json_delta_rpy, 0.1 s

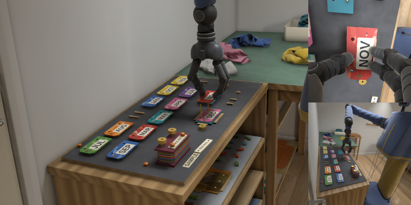R 580 -112 106, -2 -1 -100, -98 -21 2, 30, tips 0 -23 177, 15 29 179, -15 29 179. Base. Camera -189 1099 617, 60 -72 -36, -78 -62 -6

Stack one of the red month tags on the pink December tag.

{"arm": {"position": {"x": -2.7, "y": 4.0, "z": -0.1}, "grip": 0.10}}
